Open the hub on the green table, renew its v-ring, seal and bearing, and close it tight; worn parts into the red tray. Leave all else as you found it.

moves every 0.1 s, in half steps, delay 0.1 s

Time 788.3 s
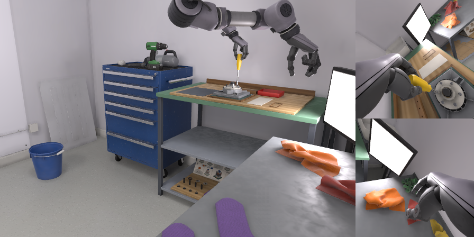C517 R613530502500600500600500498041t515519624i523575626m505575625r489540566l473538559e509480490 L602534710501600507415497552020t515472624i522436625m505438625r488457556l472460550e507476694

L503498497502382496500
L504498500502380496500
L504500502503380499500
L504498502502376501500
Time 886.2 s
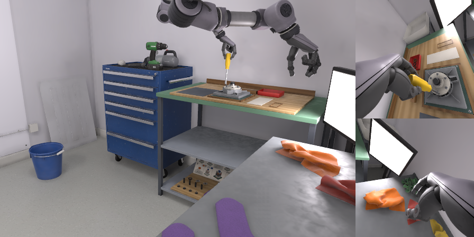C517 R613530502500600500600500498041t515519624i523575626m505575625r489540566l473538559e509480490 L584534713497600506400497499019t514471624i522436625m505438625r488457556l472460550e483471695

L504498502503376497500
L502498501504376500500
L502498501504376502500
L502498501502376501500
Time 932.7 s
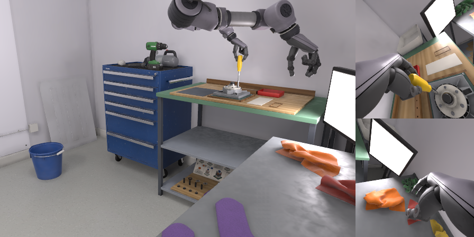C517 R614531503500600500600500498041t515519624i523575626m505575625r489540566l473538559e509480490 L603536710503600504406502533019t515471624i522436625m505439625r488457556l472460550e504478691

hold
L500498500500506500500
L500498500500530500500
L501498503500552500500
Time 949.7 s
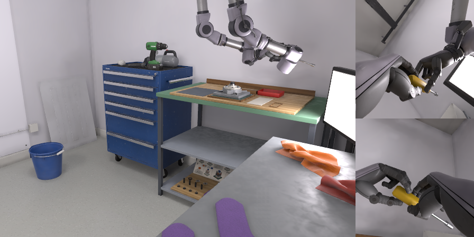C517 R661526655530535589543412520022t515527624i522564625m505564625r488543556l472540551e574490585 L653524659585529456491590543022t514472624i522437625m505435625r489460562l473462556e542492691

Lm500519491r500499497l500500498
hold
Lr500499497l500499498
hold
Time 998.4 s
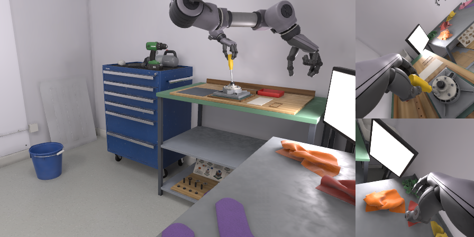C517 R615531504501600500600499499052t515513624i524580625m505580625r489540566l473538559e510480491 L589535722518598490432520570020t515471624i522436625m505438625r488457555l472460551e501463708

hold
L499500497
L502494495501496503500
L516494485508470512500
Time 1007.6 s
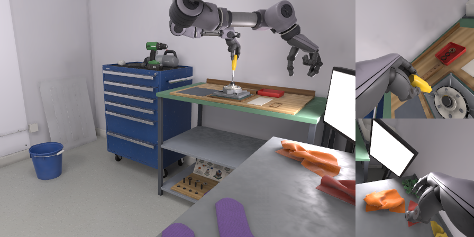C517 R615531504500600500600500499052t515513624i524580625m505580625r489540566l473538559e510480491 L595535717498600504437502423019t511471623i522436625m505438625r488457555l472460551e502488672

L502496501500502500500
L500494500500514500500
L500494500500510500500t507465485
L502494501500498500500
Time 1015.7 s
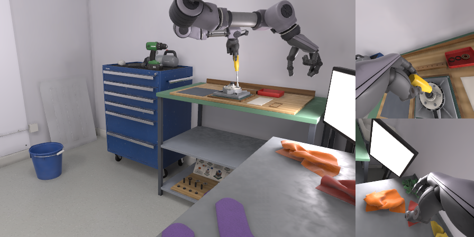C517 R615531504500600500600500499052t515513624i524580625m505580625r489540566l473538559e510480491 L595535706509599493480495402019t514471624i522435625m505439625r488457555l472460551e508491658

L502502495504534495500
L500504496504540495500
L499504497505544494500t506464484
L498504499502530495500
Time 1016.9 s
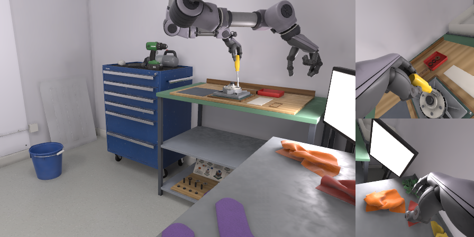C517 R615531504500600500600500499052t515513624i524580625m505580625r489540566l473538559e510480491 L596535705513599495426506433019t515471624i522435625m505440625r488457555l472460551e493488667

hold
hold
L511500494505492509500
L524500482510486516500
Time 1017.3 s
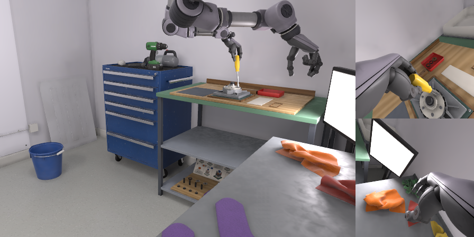C517 R615531504500600500600500499052t515513624i524580625m505580625r489540566l473538559e510480491 L596536705512599495424506435019t515471624i522435625m505439625r488457555l472460551e492487669

L532498473513490519500
L527500475514496517500
L518500484510500511500
L508500493
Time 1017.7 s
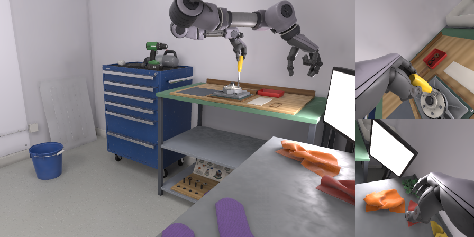C517 R615531504500600500600500499052t515513624i524580625m505580625r489540566l473538559e510480491 L601535700500600504427503431019t515471624i522435625m505439625r488457555l472460551e504491658

hold
hold
L500500500500528500500
L500500500500552500500
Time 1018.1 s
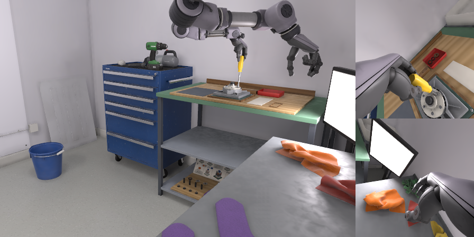C517 R615531504500600500600500499052t515513624i524580625m505580625r489540566l473538559e510480491 L601535700500600505426503433019t515471624i522435625m505439625r488457555l472460551e506492656

L499498502498540499500
L500498500498516499500
hold
hold
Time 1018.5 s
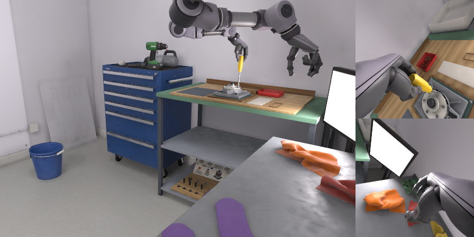C517 R615531504500600500600500499052t515513624i524580625m505580625r489540566l473538559e510480491 L601535700501600505412503452019t515471624i522435625m505439625r488457555l472460551e502490662

L500500500500530500500
L500500500500554500500
L497498501500540500500
L500498500498516499500i498524490m500513493
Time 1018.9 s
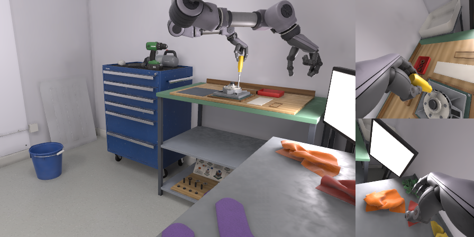C517 R615531504500600500600500499052t515513624i524580625m505580625r489540566l473538559e510480491 L601535700501600505404503474019t516471624i522435625m505440625r488457555l472460551e500489668

L501498498
hold
L500498500500504500500
L500500500500518500500
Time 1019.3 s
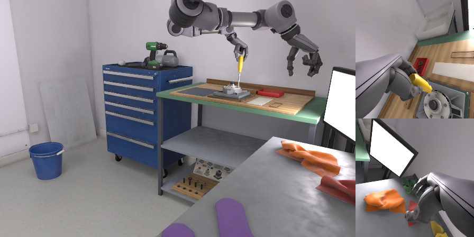C517 R615531504500600500600500499052t515513624i524580625m505580625r489540566l473538559e510480491 L601535700502600504403503477019t517471624i522435625m505440624r488457555l472460551e499488670

L500500500500530500500
L500498500500524500500
hold
Lt501464484m500512495
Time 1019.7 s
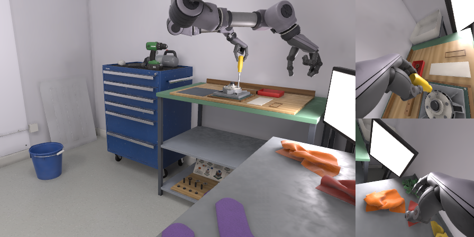C517 R615531504500600500600500499052t515513624i524580625m505580625r489540566l473538559e510480491 L601535700502600504400503492019t518471624i522435625m505441624r488457555l472460551e498487674

hold
L500500500498504499500
L500500500498514499500
L500500500500522500500
L500500500500516500500t499464484
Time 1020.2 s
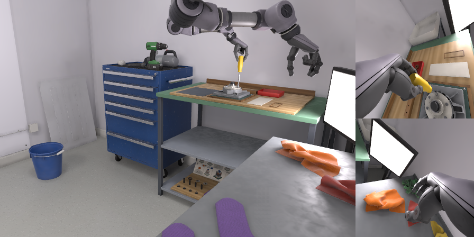C517 R615531504500600500600500499052t515513624i524580625m505580625r489540566l473538559e510480491 L601535700503600503400503496019t518471624i522435625m505441625r488457555l472460551e498486676

hold
hold
L501500498500514500500
L501500498500524500500
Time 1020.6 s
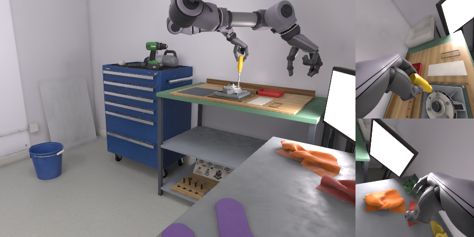C517 R615531504500600500600500499052t515513624i524580625m505580625r489540566l473538559e510480491 L601535700503600504400503502018t518471624i522435625m505441625r488457555l472460551e498485678

L500500500498518499500
hold
L499498497499504502500t498464484m500511495
hold
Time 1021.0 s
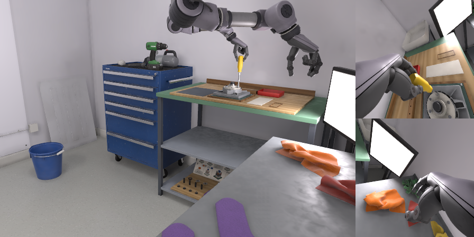C517 R615531504500600500600500499052t515513624i524580625m505580625r489540566l473538559e510480491 L601535700504600503401503512018t519471624i522435625m505441624r488457555l472460551e498484681

hold
L501500498498466499500
L503500499498434499500t497464484
L502500496500450500500
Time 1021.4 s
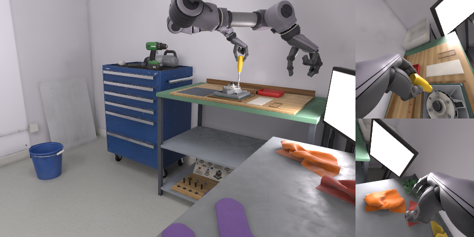C517 R615531504500600500600500499052t515513624i524580625m505580625r489540566l473538559e510480491 L601535700503600503400503503019t517471624i522435625m505440625r488457555l472460551e498485678

Lt502465485m500514493
hold
L500498500500500500500t506465485i498523491
hold
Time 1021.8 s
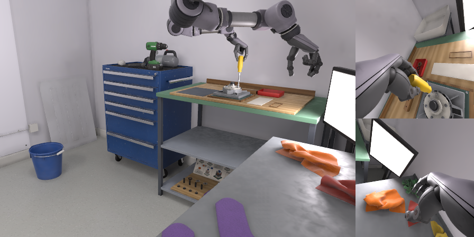C517 R615531504500600500600500499052t515513624i524580625m505580625r489540566l473538559e510480491 L601536700502600504402503481019t511471623i522436625m505439625r488457555l472460551e499488671

hold
L500498500500494500500
L500496500500492500500t507465485
L500496500502502501500
L500494500502514501500
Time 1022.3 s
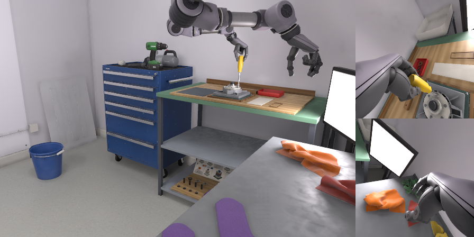C517 R615531504500600500600500499052t515513624i524580625m505580625r489540566l473538559e510480491 L601535700502600504403503477019t511471623i522436625m505439625r488457555l472460551e499488670

L502494501500510500500t508465484
L502494501500498500500
L502494501
hold
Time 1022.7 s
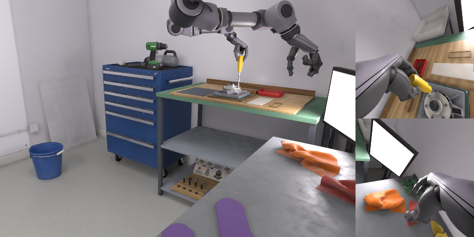C517 R615531504500600500600500499052t515513624i524580625m505580625r489540566l473538559e510480491 L601535700502600504402503481019t512471624i522436625m505439625r488457555l472460551e498488671

hold
Lt508465484i498523490
hold
L500496500
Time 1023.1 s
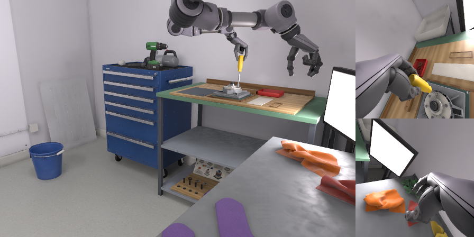C517 R615531504500600500600500499052t515513624i524580625m505580625r489540566l473538559e510480491 L601535700502600504402503481019t513471623i522436625m505439625r488457555l472460551e498488671

L500496500
hold
L500498500
hold
hold
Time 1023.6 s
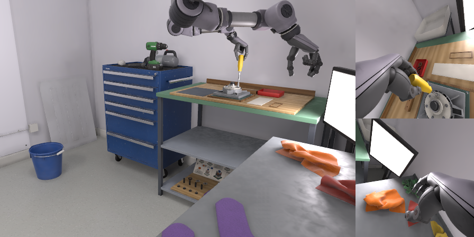C517 R615531504500600500600500499052t515513624i524580625m505580625r489540566l473538559e510480491 L601534700502600504402503481019t514471624i522436625m505439625r488457555l472460551e499488671

hold
L500490500t508464484
L495480498500494500500
L470484484500466500500
L443496472501434498500
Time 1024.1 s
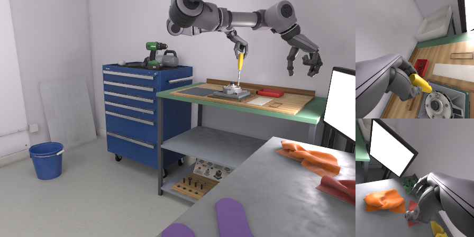C517 R615531504500600500600500499052t515513624i524580625m505580625r489540566l473538559e510480491 L600531700502600505403503476019t515471624i522436625m505440625r488457555l472460551e498488672

L426502484501420498500
L426500512500416500500
L440498545500414500500
L459500565502414501500
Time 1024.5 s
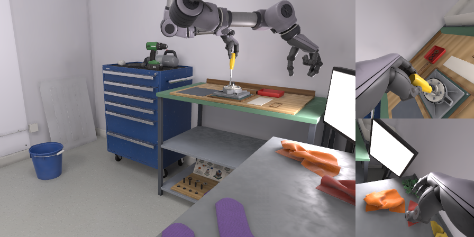C517 R615531504500600500600500499052t515513624i524580625m505580625r489540566l473538559e510480491 L586531699501600504431504427019t516471624i522436625m505440625r488457555l472460551e490490658

L489500576502414501500
L515500573502416501500
L519506546501416503500
L508512517501420503500
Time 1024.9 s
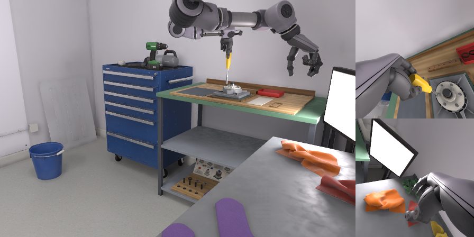C517 R615531504500600500600500499052t515513624i524580625m505580625r489540566l473538559e510480491 L584532713498600504486504401019t516471624i522436625m505440625r488457555l472460551e500491662

L502510501501450503500
L500504500502482501500
L499500502502496501500
hold
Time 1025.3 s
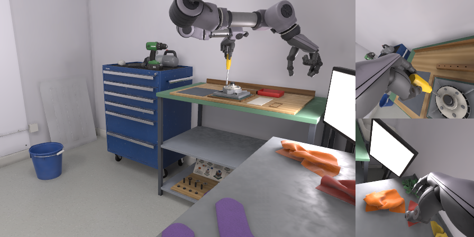C517 R615531504500600500600500499052t515513624i524580625m505580625r489540566l473538559e510480491 L584533714496600503516504401019t516471624i522436625m505440625r488457555l472460551e513491660

hold
hold
L471504524487500485500
L448508542477500474500
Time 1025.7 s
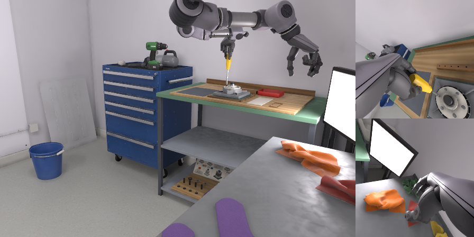C517 R615531504500600500600500499052t515513624i524580625m505580625r489540566l473538559e510480491 L584534714497600502516503401019t516471624i522436625m505440625r488457555l472460551e513491660

L453508536483500479500
L485506509493502490500
L504504495499514497500
L503502497503526499500
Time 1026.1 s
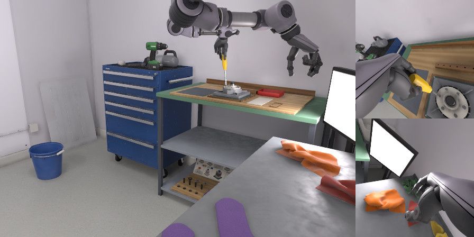C517 R615531504500600500600500499052t515513624i524580625m505580625r489540566l473538559e510480491 L578535719510599493514491401019t516471624i522436625m505440625r488457555l472460551e498487672

L502502496503532497500
L502502495504532495500
L502504495504532495500
L502504495504538495500
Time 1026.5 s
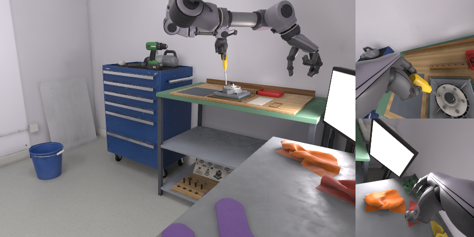C517 R615531504500600500600500499052t515513624i524580625m505580625r489540566l473538559e510480491 L579535719510599494492495400019t516472624i522436625m505440625r488457555l472460551e493486673

L502504496507560494500t504464484m500512494
L499504497509576491500
L497504497506556492500
hold
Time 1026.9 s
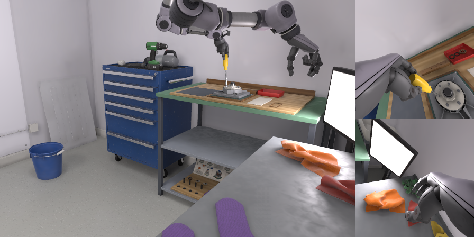C517 R615531504500600500600500499052t515513624i524580625m505580625r489540566l473538559e510480491 L579535718512599495450501413019t515471624i522436625m505440625r488457555l472460551e482482679

hold
hold
hold
hold
hold
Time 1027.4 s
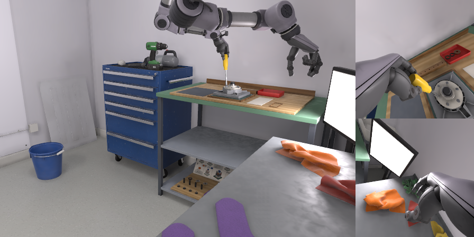C517 R615531504500600500600500499052t515513624i524580625m505580625r489540566l473538559e510480491 L579535718513599494447502415019t515471624i522436625m505440625r488457555l472460551e480480681

hold
hold
hold
L498504499503534497500
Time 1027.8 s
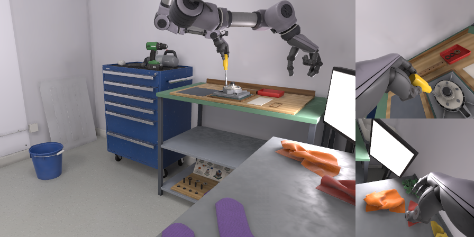C517 R615531504500600500600500499052t515513624i524580625m505580625r489540566l473538559e510480491 L579535718513599494447502415019t515471624i522436625m505440625r488457555l472460551e480480681

L498504499507564494500
L496504500507548494500
L498504499502518496500
hold
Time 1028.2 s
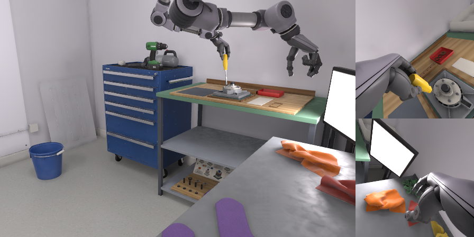C517 R615531504500600500600500499052t515513624i524580625m505580625r489540566l473538559e510480491 L579535718514599495424507436019t515471624i522436625m505440625r488457555l472460551e475474688

hold
hold
hold
hold
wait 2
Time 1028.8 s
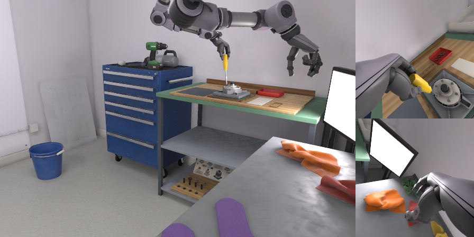C517 R615531504500600500600500499052t515513624i524580625m505580625r489540566l473538559e510480491 L579535718514599494423507436019t515471624i522436625m505440625r488457555l472460551e474473688

hold
L499504497505534498500
L499504497510562493500
L497504503507548494500
L499504502502520496500
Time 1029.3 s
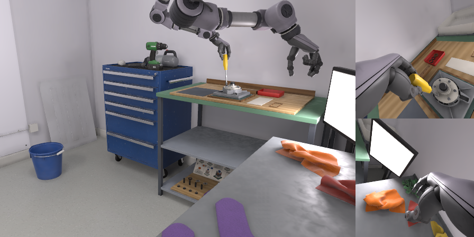C517 R615531504500600500600500499052t515513624i524580625m505580625r489540566l473538559e510480491 L579535718515599495411511455019t515471624i522436625m505440625r488457555l472460551e473469693

hold
hold
L498504499503528497500
L496504498507556494500
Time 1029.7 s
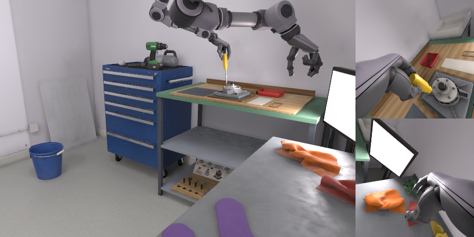C517 R615531504500600500600500499052t515513624i524580625m505580625r489540566l473538559e510480491 L579535718516599494408513463019t515471624i522436625m505440625r488457555l472460551e473467695

L497504503507552494500
L500504500503524497500
hold
hold
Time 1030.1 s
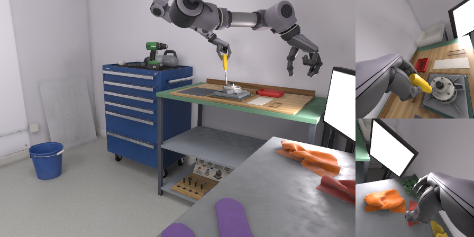C517 R615531504500600500600500499052t515513624i524580625m505580625r489540566l473538559e510480491 L579535718517598493402517493018t515471624i522436625m505440625r488457555l472460551e474460703

L498504499500504500500
L497506501503524499500
L497506501506546496500
L497504501507550494500
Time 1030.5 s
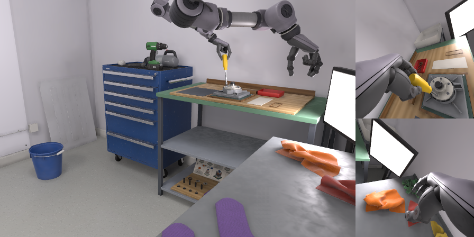C517 R615531504500600500600500499052t515513624i524580625m505580625r489540566l473538559e510480491 L579535718517598493401517500019t515471624i522436625m505440625r488457555l472460551e475458705

L499504497503532497500
hold
hold
hold
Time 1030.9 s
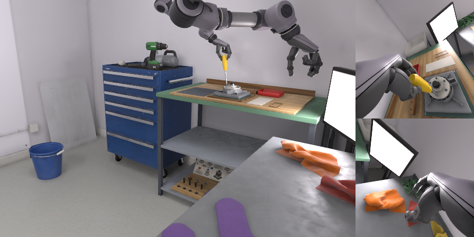C517 R615531504500600500600500499052t515513624i524580625m505580625r489540566l473538559e510480491 L579536717518598492405519524019t515471624i522436625m505440625r488457555l472460551e479454711

L510498492503494508500
L524498482510486516500
L532498477513488519500
L530500478514494517500
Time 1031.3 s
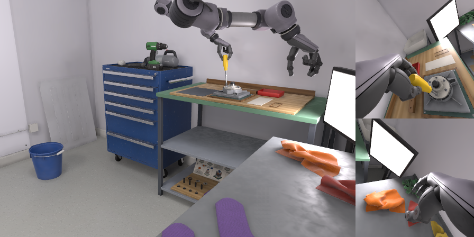C517 R615531504500600500600500499052t515513624i524580625m505580625r489540566l473538559e510480491 L581535716512599496403513520019t515471624i522436625m505440625r488457555l472460551e479459707

L519500487508498510500
Lt507464484i498524489
L499498502502500501500
hold
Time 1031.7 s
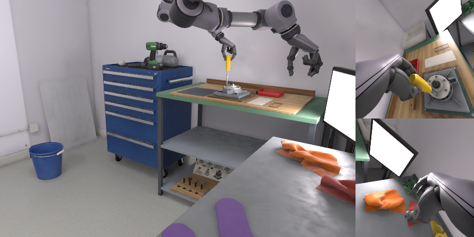C517 R615531504500600500600500499052t515513624i524580625m505580625r489540566l473538559e510480491 L585536713504600502402503518019t515471624i522436625m505440625r488457555l472460551e483468700

hold
L500500500500530500500
L500500500500554500500
L501498503500542500500t505464484m500511495
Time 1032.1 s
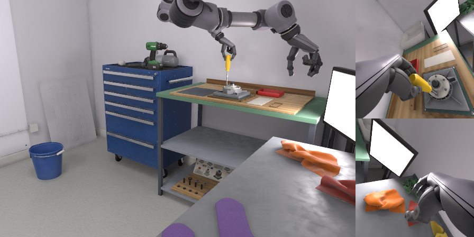C517 R615531504500600500600500499052t515513624i524580625m505580625r489540566l473538559e510480491 L584536713504600502403503526019t516471624i522436625m505440624r488457555l472460551e484467701

hold
hold
hold
L500498500498518499500
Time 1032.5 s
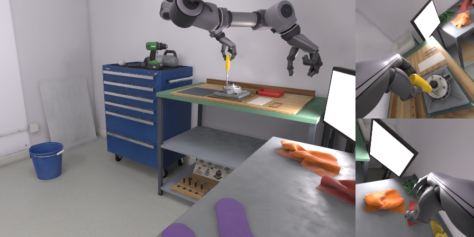C517 R615531504500600500600500499052t515513624i524580625m505580625r489540566l473538559e510480491 L584536713504600502410503543019t516471624i522436625m505440625r488457555l472460551e487465704

L500498500498532499500
L502498501500524500500
L500498500500510500500
L500498500
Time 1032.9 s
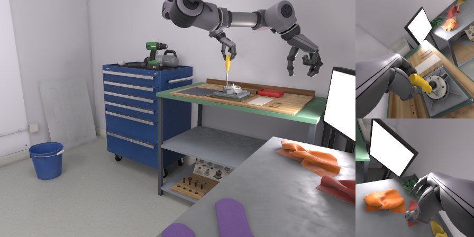C517 R615531504500600500600500499052t515513624i524580625m505580625r489540566l473538559e510480491 L584536713504600501417503556019t516471624i522435625m505440625r488457555l472460551e490464706

hold
L500498500500504500500
L500498500500518500500
L500498500500530500500
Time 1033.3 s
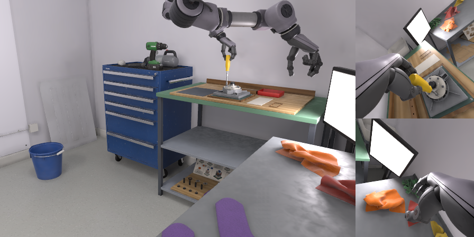C517 R615531504500600500600500499052t515513624i524580625m505580625r489540566l473538559e510480491 L584536713504600501418503558019t516471624i522435625m505440625r488457555l472460551e490464706

L502498501500524500500
L500498500
Lt502464484
hold
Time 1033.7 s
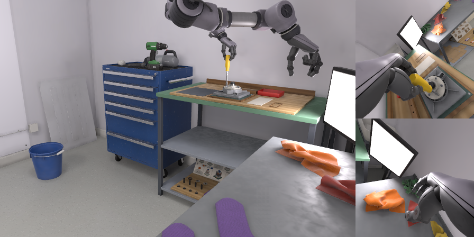C517 R615531504500600500600500499052t515513624i524580625m505580625r489540566l473538559e510480491 L584536713505600500428503569018t518471624i522435625m505441624r488457555l472460551e494465706

L500498500500502500500
L500498500500512500500
L500498500498520499500
L500498500498518499500
